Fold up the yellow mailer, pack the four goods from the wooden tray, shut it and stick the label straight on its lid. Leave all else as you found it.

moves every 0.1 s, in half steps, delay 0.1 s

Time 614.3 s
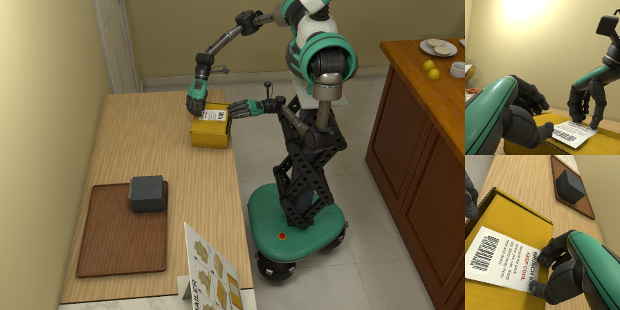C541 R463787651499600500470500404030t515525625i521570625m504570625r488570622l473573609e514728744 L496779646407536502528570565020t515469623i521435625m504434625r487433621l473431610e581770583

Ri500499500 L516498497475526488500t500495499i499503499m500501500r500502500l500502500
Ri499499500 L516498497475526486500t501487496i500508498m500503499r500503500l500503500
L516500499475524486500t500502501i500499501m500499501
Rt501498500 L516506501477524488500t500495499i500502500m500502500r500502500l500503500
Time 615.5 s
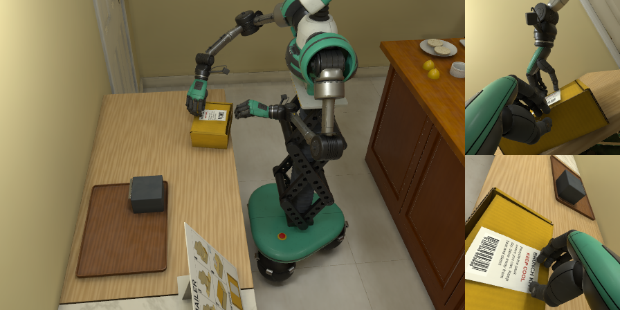C541 R463787651499600500471500404031t515523624i521570625m504570625r488570622l473573609e514728744 L505789650429567519568573496006t515461623i521443624m504439625r487440621l473437610e581758558

L499524508485516491500t500501500i500499500m500500501
L492516505492508495500t500495498i500503499m500502499
L488512503496504498500t501490496i500506498m500504499
L486512503t499505502i500498501m500502500
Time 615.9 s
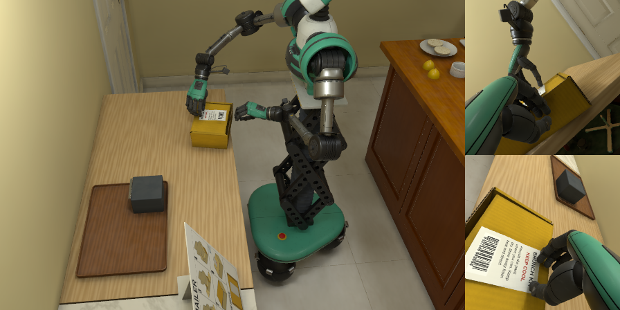C541 R463787651499600500470500404031t515524625i521570625m504570625r488570622l473573609e514728744 L505794651435574519571568479004t516460623i521443624m504440625r487441621l473438610e579757556

L484510503t500502501i500499500
L488508501t499509503i500497501
L494504500i500498501
hold
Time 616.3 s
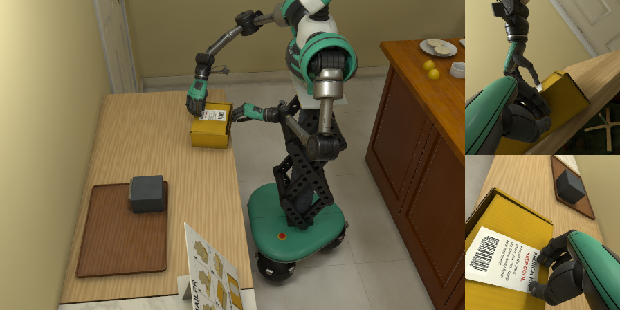C541 R463787651499600500470500404031t515524625i521570625m504570625r488570622l473573609e514728744 L503796652436574519571567478003t515461623i521444624m504442625r487441621l473438610e577758557

Rt501498500
hold
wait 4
R502498502
R504488502i501500500
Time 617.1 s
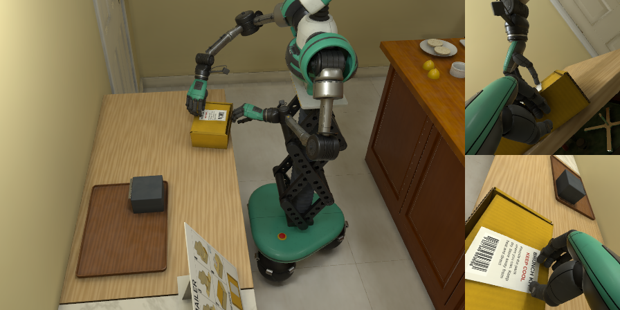C541 R463787651499600500470500404031t515524624i521570625m504570625r488570622l473573609e514728744 L503797652436574519571567478009t515465624i521441626m504442625r487441621l473438610e577758557

R516482499500498500500t500499500
R533484495t499501500
R551492492500496500500i499500500
R563498491500494500500i499500500
